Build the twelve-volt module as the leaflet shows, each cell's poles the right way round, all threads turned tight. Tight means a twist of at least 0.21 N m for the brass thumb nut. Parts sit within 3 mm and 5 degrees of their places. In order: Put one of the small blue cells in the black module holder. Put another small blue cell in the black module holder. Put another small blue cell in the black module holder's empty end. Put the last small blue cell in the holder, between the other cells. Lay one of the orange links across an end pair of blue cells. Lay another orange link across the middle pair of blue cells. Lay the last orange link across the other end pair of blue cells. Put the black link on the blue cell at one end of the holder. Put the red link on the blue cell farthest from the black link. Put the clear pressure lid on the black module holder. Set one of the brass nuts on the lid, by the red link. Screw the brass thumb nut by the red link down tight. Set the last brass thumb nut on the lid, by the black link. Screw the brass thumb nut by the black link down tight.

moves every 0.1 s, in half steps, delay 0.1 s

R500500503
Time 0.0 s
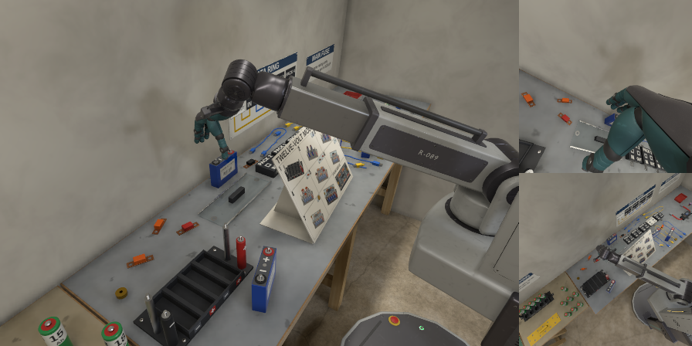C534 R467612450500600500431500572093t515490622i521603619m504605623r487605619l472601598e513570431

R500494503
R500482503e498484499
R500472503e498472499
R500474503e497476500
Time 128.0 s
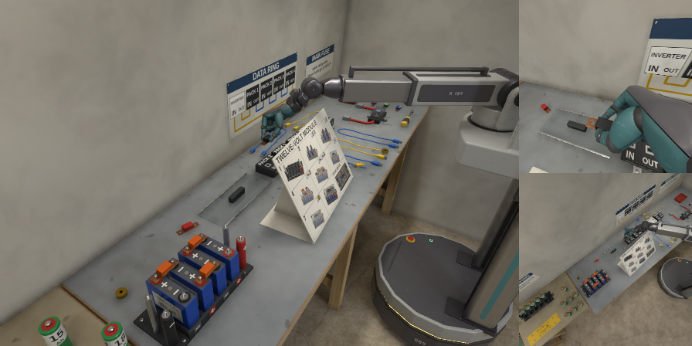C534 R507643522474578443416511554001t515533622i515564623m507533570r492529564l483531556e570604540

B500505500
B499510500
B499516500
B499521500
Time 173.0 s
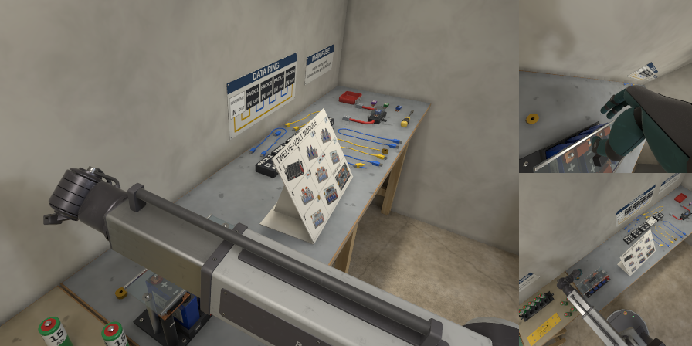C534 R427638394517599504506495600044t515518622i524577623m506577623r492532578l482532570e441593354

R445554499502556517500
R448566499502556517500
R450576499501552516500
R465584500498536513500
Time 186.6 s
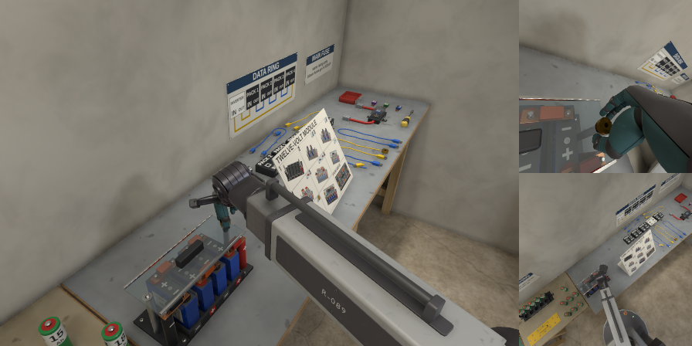C534 R475656425501600499453501588034t515523622i523571623m507572623r491530576l482532567e506605384

R500500500500386503500l500501502
R501500501498386504500l500500503
R501498501497386503500
R501498501499388501500
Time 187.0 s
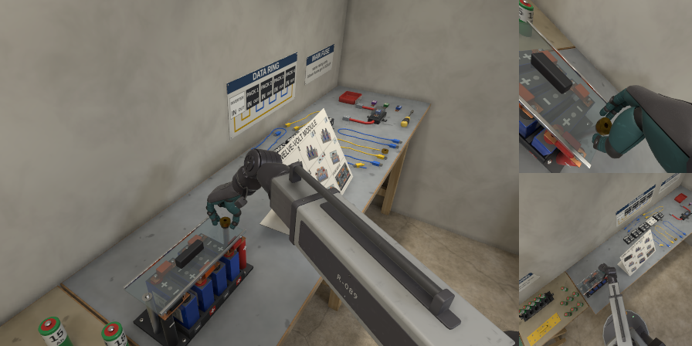C534 R475656425501600500402501522034t515523622i523572623m507572623r492531578l482532570e514605403

R500498503499390501500
R500498503496402501500
R500498503496422501500
R499498501499456501500
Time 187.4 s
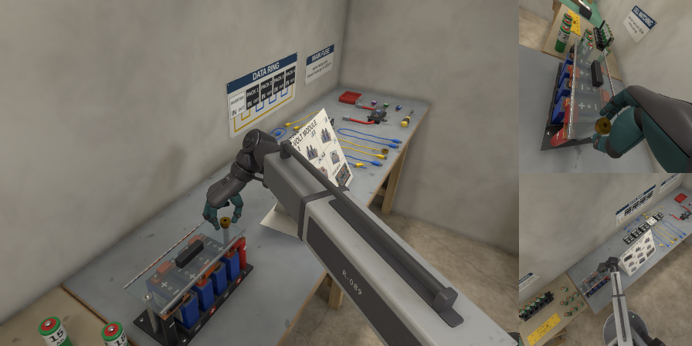C534 R476655425500600501415501448034t515523622i523572623m507572623r492532578l482532571e507605421

R499500501499486501500
hold
hold
Rt500502500i500499500m500498500
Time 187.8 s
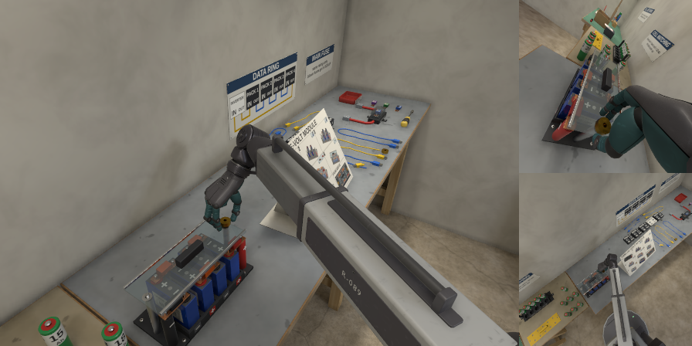C534 R476655425500600500422500438034t515523622i523572623m507572623r492532578l481532571e506605423

Rt500505500i500496500m500495500
Rt500505500
Rt500505500i500496500m500495500
Rt500501500i500497500m500499500
Rt501511496i500496499m499496498r500499499l501500499
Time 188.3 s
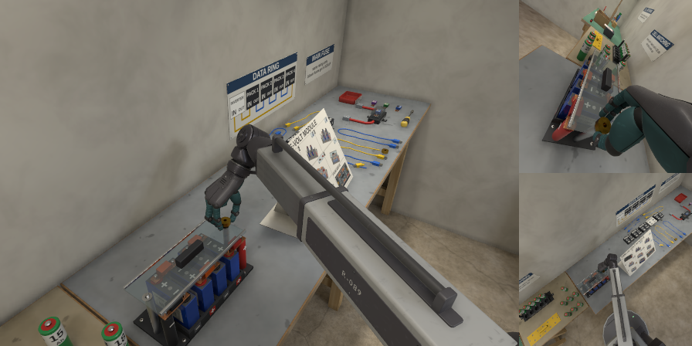C534 R476655425500600500422500438026t515526622i523567623m507567623r492532578l481532571e506605423

Rt502525490i499490497m499489495r500499496l502500497
Rt504533484i498485495m499484493l502499496
R497498500500504500500t504532485i498486496r500499496l502499496
R496498498500528500500t504533484i498485496m499483493r500499496l502499496
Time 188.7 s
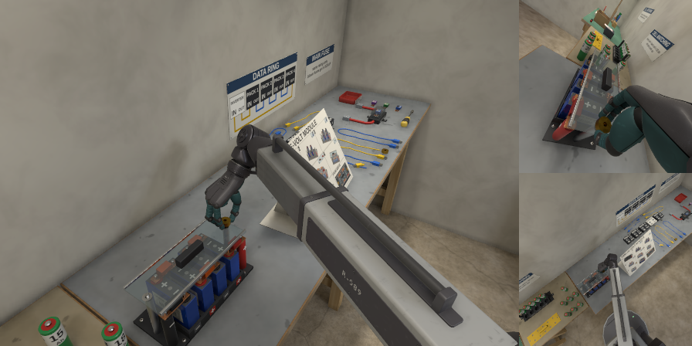C534 R476656425500600500421500439021t516529621i524564622m506566622r492531575l483531567e506606423

R496498498500558500500r500499496l501499496
R496498498500582500500t503531486i498486496m500485494r500499496l501499496
R496500498501598499500t502528488i498488497m501488495r500499496l501499496
R494500500501604499500t502524490i498490497m501490496r500499496l501500497
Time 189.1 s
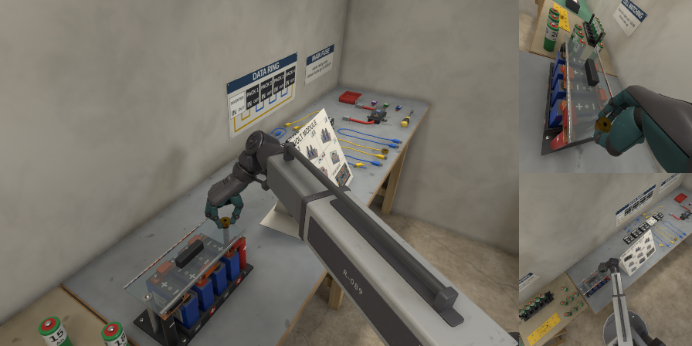C534 R476656425501600500400501501020t515529621i524564622m506565622r492529570l483529561e513605409

R494500500501604501500t502521492i498493498m500491497r500499496
R496500501501604501500t502518493i498494498m500492497r500499496l500501498
R496500501503606500500t502517495i498495499m500493498r500499496
R494500503503604500500t502516495l500501499
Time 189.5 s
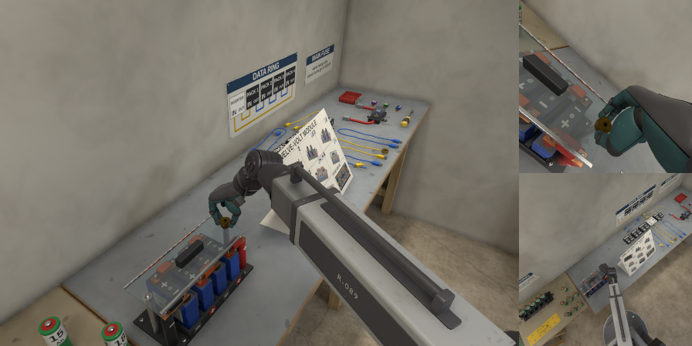C534 R475656425500600499424501565021t515529621i524565622m506566622r492528567l483530558e511606389

R494498503503604500500t503518494i499493498m500491497r500500497l500501499
R496498504501606499500
R497498503501606499500
R498498504503604497500t504520492i498492498m500490496r499501498l501500500
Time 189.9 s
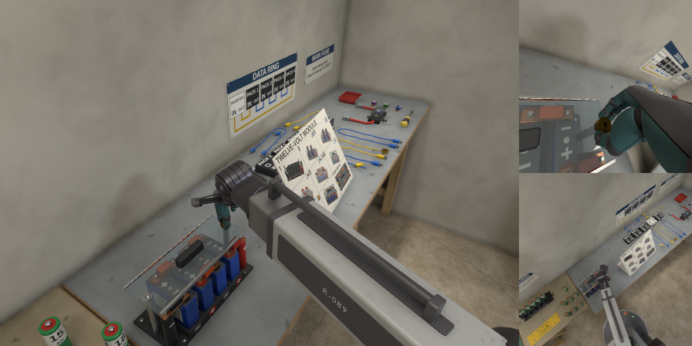C534 R475656425499600499493501600021t514529622i524565622m506566622r492528565l483531557e497605380

R498498504503604497500t504522492i498491498m500489496
R498498504501604499500t503523491i498490498
R498498504501604499500t503524491
R498498504501606499500t503523491
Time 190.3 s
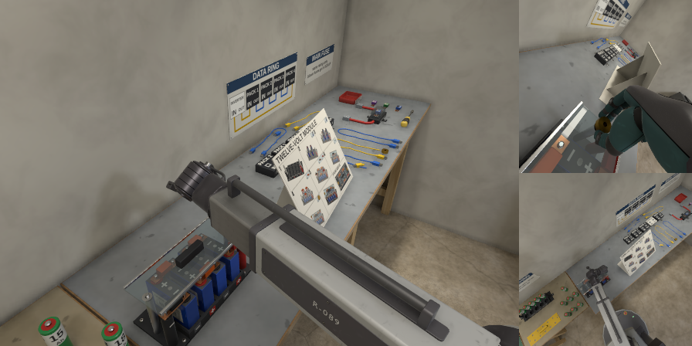C534 R475656426499600500565501576021t515529622i524564622m506566622r492529564l483531557e478606385

R500498503501604499500
R501498504499590499500t503520493i498491498m500490496
R500498503499570499500t503518493i498492498
R500498503499542499500t503517494i499493498m500491497
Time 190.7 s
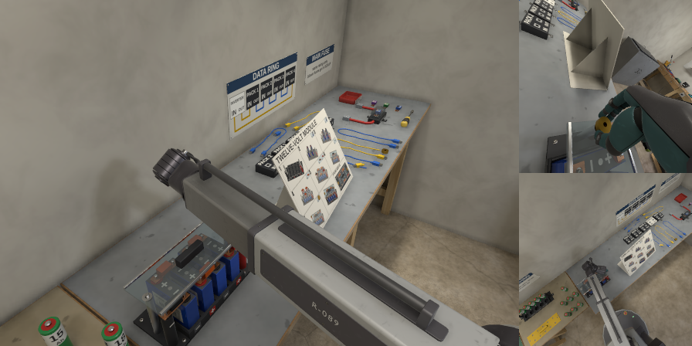C534 R476656426500600500598500518021t514529622i523565623m506566623r492529564l483531557e466606399

Rt504516495i499493498m500491497
Rt504515495
hold
Rt502512496i499495499m500493498r500500499
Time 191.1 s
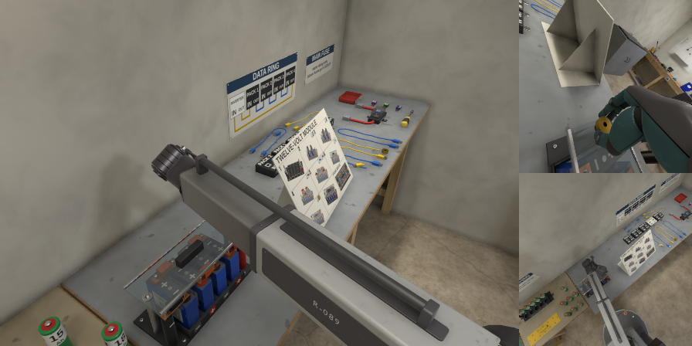C534 R476656426500600500599500513022t515529622i524565622m506567623r492529564l483531557e466606401

R500498503500498500500t501504499i500498500m500498499l501500500
R500498503500496500500t499500500i500501500m500501500r499500500l499500500
R499498501500488500500t500499500r499500500l499500500
R499498501500476500500i500501500m500501500r499500500l500500501
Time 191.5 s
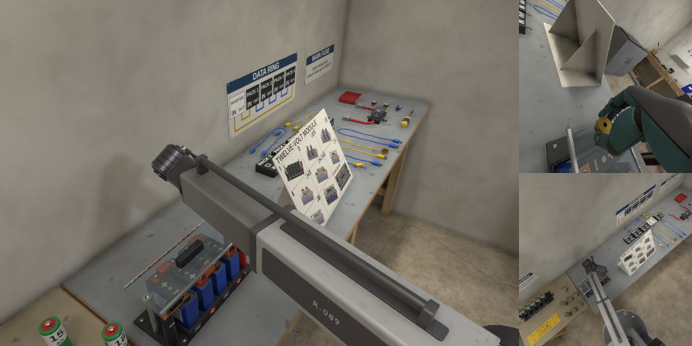C534 R476656426500600500599500517025t514527622i524566623m506568623r492529564l482531556e466606400

R499500501500456500500t500499500i500501500m500501500r501500500l501500500
R499500501500436500500t500497500i500503500m500503500
R499500499500412500500t500496500i500503500
R499500499501394501500i500502500
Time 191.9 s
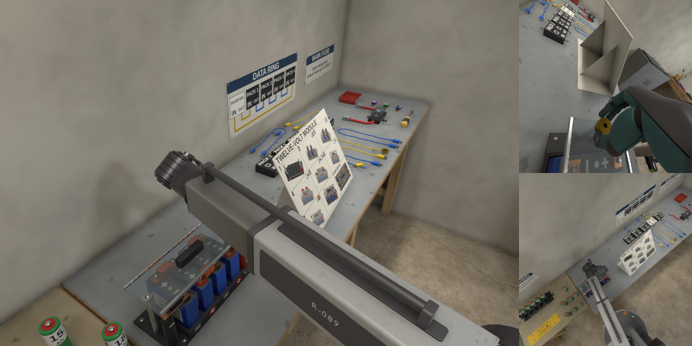C534 R475656426500600499572500569031t515524622i524569623m506571623r493529564l482531556e473605390

R499500499501386501500i500502500m500501500r499500503l500501504
R499500499500388500500i500502500r499501509l500500508
R497500497500386500500i500502500l500501510
R499500499500386503500i500502500l500500505
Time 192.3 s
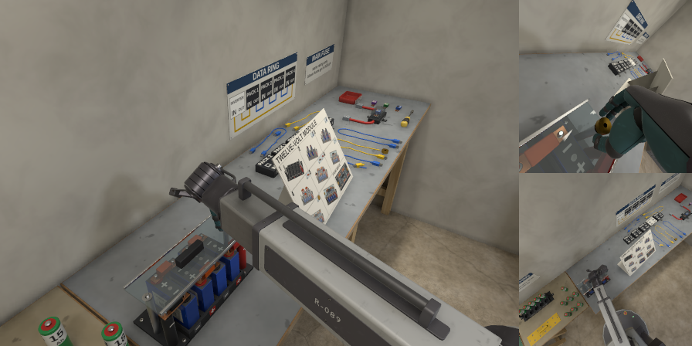C534 R475656425501600499495501600033t515523622i524571623m506572623r492529573l482531564e493605380

R500500500500388503500r500501503l500501502
R501500499500388503500r500501503l500501502
R501500499500388503500
R501500501500388503500r500501503l500501505
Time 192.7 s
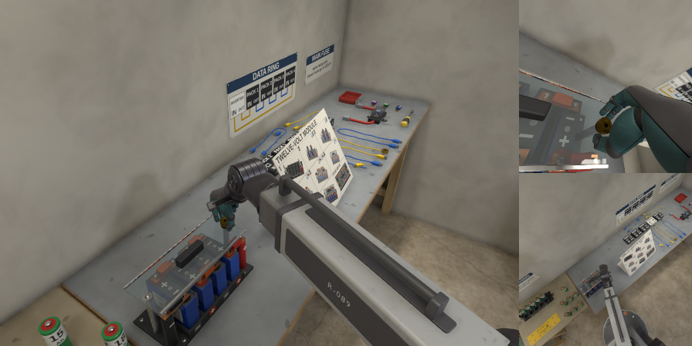C534 R475656425502600500428501569034t515523622i524572623m506572623r492530576l482532566e510605387

R499500501497386503500
R499500501497386503500
R501498501497386503500
R501498501496388501500l500500501
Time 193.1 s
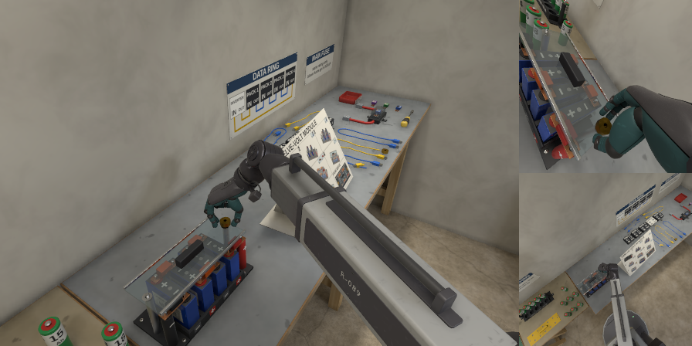C534 R475656425501600501400501490034t515523622i524572623m506572623r492531578l482533570e513605408

R501500501497402500500
R500500503497422500500
R499498501497456500500
R499498501497486500500
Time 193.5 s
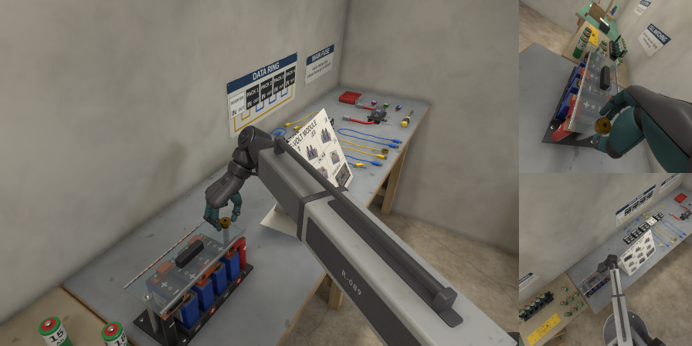C534 R476655425500600501421501438034t515523622i524572623m506572623r492531578l482532570e506605422

R500500500
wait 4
R497500500
hold
hold
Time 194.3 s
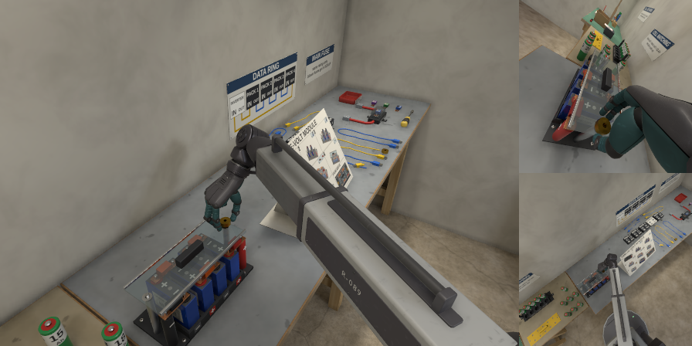C534 R475655425500600500422500438034t515523622i524572623m506572623r492531578l482532570e506605423

hold
Rt500504500i500499500m500496500
Rt500505500i500497500m500495500
Rt500505500m500495500
Rt501500500m500496500
Rt500499500i500497501
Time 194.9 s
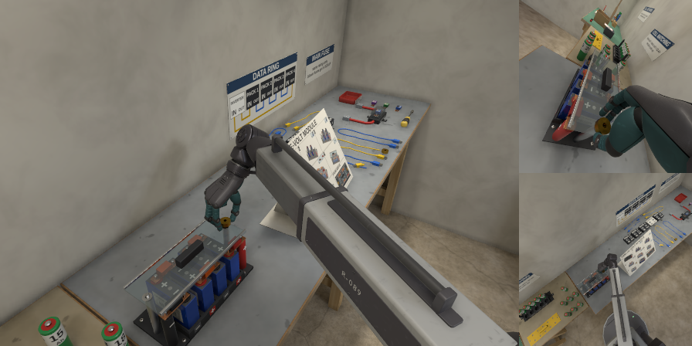C534 R476655425500600500422500438028t515525622i524569623m506567623r492531578l482532570e506605423

hold
Ri500496500
Rt501516495i499493498m500492497r500500498l501500499
Rt503529489i498488496m499486494r500499496l501499496
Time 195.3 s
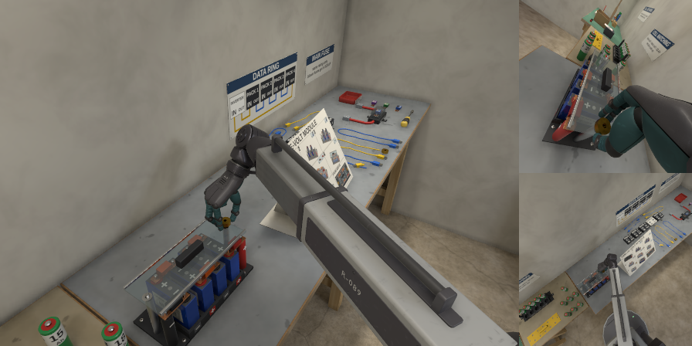C534 R475655425500600500422500438027t515524622i524566623m506565623r492531578l482532570e506605423

Rt504533487i498487496m499484493l502499496
R499500499500514500500t503529489i498489497r500499496l502499496
R497500500500542500500r500499496l502500496
R497500500500570500500t502526489i499490497r500499496l501499496
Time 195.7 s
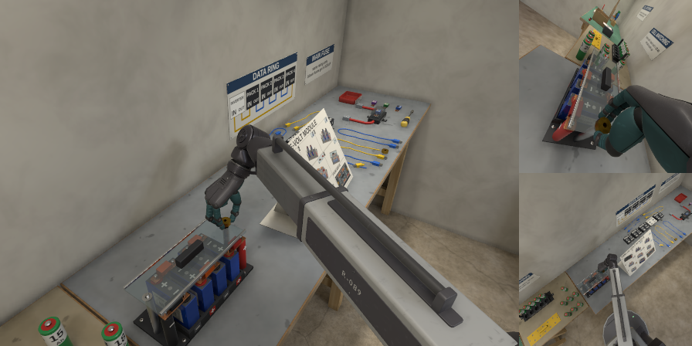C534 R476656425500600500416500445020t515528622i523562622m506564623r492530574l483531565e508606420

R497502500500590500500t501519494i499495499m500489496r500499496l501499496
R496502501503600500500t501515495i500497499m500492497r500499496l500499496
R496500501503602500500i499497499r500499496
R497502500501604499500r500499496l500500498
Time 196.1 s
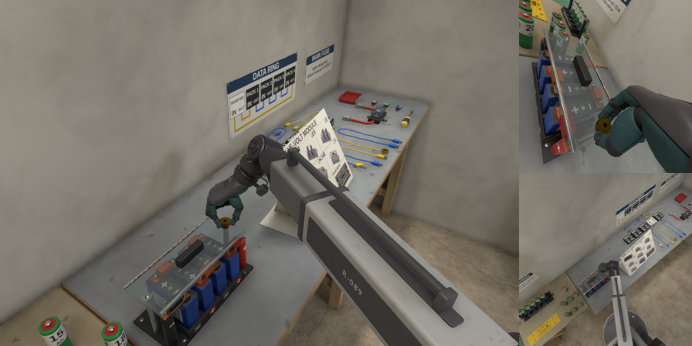C534 R475655425500600499402500521021t515528622i524563622m507565623r492529569l484530560e514606401

R496502501501604499500t501514496m499490496r500499496l500501498
R497502503503604500500t502516495i499495499m499488496r500500496
R497502503503604500500t503518494i499494499m499487495l500501499
R497500503501604499500t503519494
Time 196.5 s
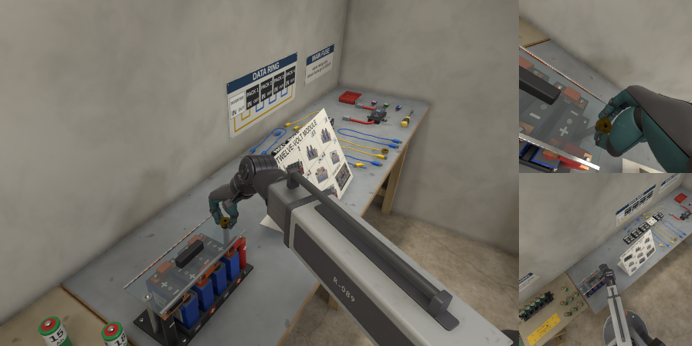C534 R475656425500600499438501579021t514528621i523563622m506565623r492528566l483531557e507606384

R497500503501604499500r500501498
R500500503503604497500t502518494r500501498
R500500503503604497500t502516495
R500500503500604497500t502515495i499495498m500488495
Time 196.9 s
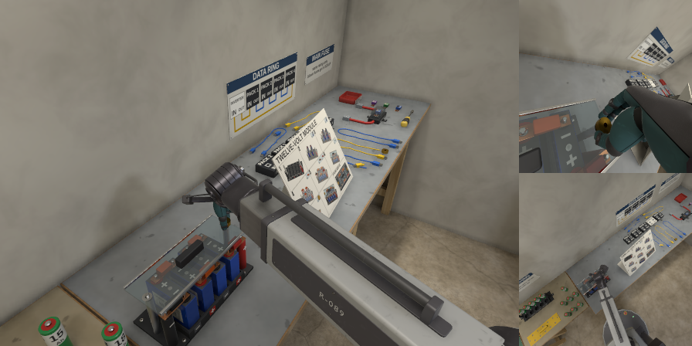C534 R475656426499600500512500599021t515528622i523563623m506565623r492529564l483531557e490606380

R500500503500606497500t501514496
R500500503500606497500t501513496i499495499
R500500500499604499500t501515495
R500500500499596499500t502518494i499493499m499486495
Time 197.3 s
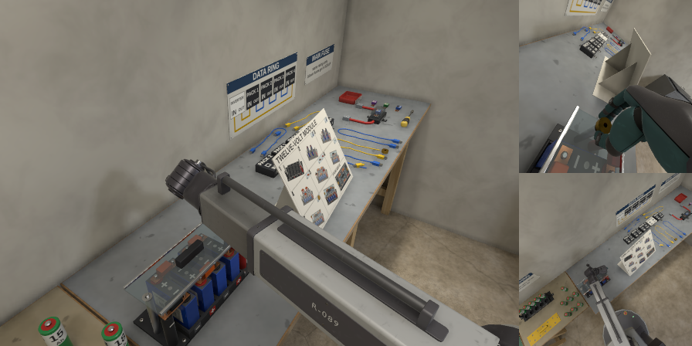C534 R475656426499600501580500561021t514528622i523563622m507565623r492529564l483531557e472606391

R500500500497580497500
R500498500497556497500t502516495i499494498m499487495
Rt502514496i499496499m499490496
R499500499497506500500t502513496
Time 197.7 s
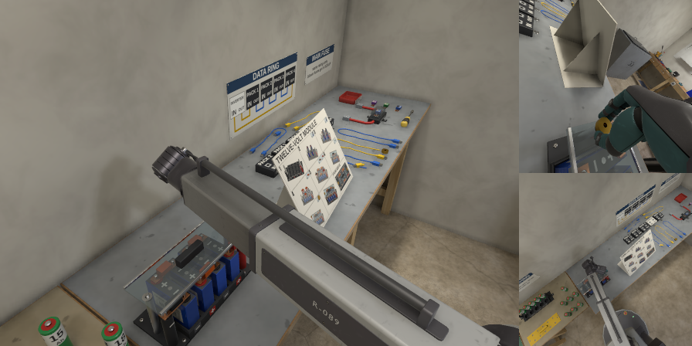C534 R476656426500600501599500513021t515528622i523563622m507565623r492529564l483531557e466606401

Rt501511497i500497499l501500500
Ri500496499m499489496
Rt500506498i500498499m500494498
R497500500500498500500t500501500i499500500m501500500r500500501l499500500
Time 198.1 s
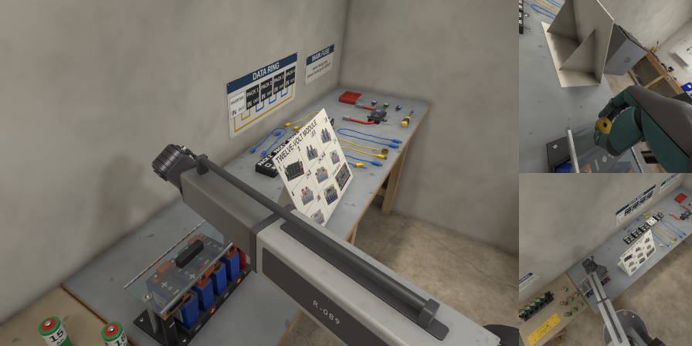C534 R476656426500600500599500513021t516528622i524564622m506565623r493529564l483531556e466606401

R497500500500492500500t500499500i499501500m500501500r500500501
R499500501500482500500r499500500
R499500501500466500500t500499500i500501500m500501500r500500499l501500500
R497500500500446500500t499499500
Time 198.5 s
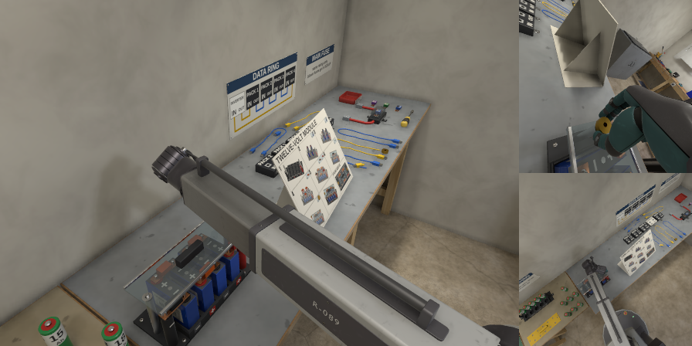C534 R475656426500600500596500527025t516526622i523566623m506567624r492529565l482531556e467606397

R497500500500424500500t499495499i500504500m500505499r500500501l501500501
R497500500500402500500t499496500i500506500m500506499r500500505l500500502
R497500500500390500500t500497500i500505500m500504499r499501510l499500507
R500500500500388500500m500501500l499500510
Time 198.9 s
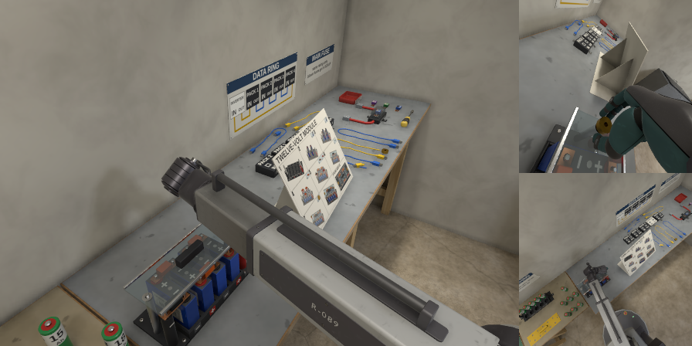C534 R475656426500600499556501583035t515522622i523572623m506573623r492529569l483531559e480606384

R500500500501386501500r499502508l499501508
R499500499501388501500t500501500m500499500l500501507
R500500497500388503500r500501503l500501505
R501500499499388501500
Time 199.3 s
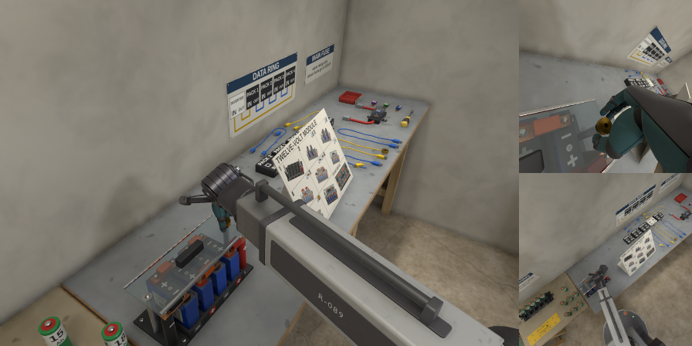C534 R475656425501600499473501596034t515523622i523572623m506573623r491531577l482532568e500606380

R501500501500388503500
R501500501498388504500
R501500501497386503500
R501500501499386501500
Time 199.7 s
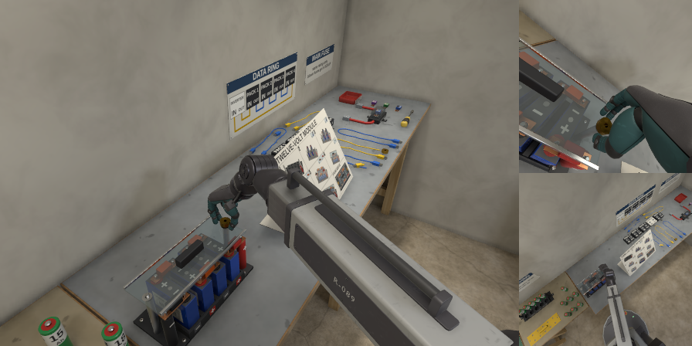C534 R475656425501600500410501543034t515523622i523572623m506572623r492531578l482532570e513606394

R501500501497384503500
R501500501496388501500
R501498501496396501500
R501498501496412501500
